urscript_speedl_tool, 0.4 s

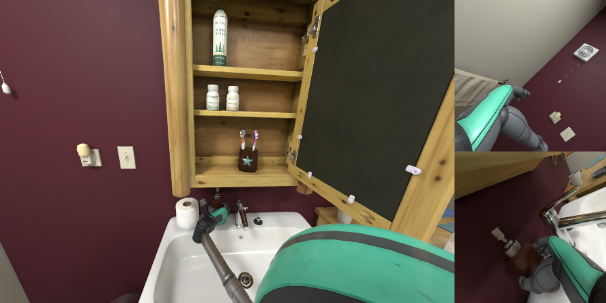R -39 504 684, -27 29 92, 96 0 28, 54, tips 15 18 125, 21 87 126, 4 88 126, -12 88 121, -28 86 109. L -594 103 -36, 21 8 97, 97 8 -21, 96, tips 15 12 123, 21 -106 124, 4 -106 125, -13 -107 122, -28 -104 102. Camera 593, 1 28 96, 100 -4 0

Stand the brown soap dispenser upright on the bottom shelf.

speedl(in_tool([0.000, 0.000, 0.000, 0.00, 0.00, 0.00]), a=5) # right
rq_move(165) # right
set_thumb([0.008, 0.091, -0.032]) # right
set_index([-0.002, -0.056, -0.005]) # right
set_middle([0.000, -0.034, -0.006]) # right
set_ring([0.000, -0.018, 0.000]) # right
set_little([0.002, -0.013, 0.003]) # right
speedl(in_tool([0.000, 0.000, 0.000, 0.00, 0.00, 0.00]), a=5) # left
rq_move(0) # left
set_thumb([0.000, 0.000, 0.000]) # left
set_index([0.000, 0.000, 0.000]) # left
set_middle([0.000, 0.000, 0.000]) # left
set_ring([0.000, 0.000, 0.000]) # left
set_little([0.000, 0.000, 0.000]) # left
